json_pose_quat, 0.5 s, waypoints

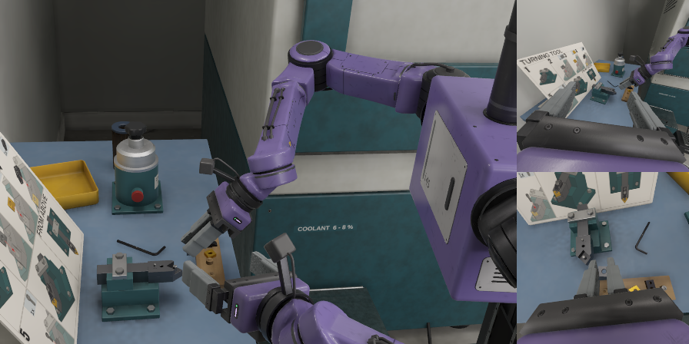R 541 -53 87, 66 14 -74, 20 -98 0, 18. L 479 255 273, 52 -83 -18, -85 -49 -18, 94. Camera 485 984 842, -5 -87 -50, -100 1 7
{"right": {"position": [0.541, -0.053, 0.087], "rotation": [0.038, -0.927, -0.094, -0.361], "gripper": 0.018}, "left": {"position": [0.479, 0.255, 0.273], "rotation": [0.258, 0.637, -0.431, 0.585], "gripper": 0.094}}

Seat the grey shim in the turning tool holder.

{"right": {"position": [0.547, -0.043, 0.102], "rotation": [-0.038, -0.927, 0.097, -0.361], "gripper": 0.016}}
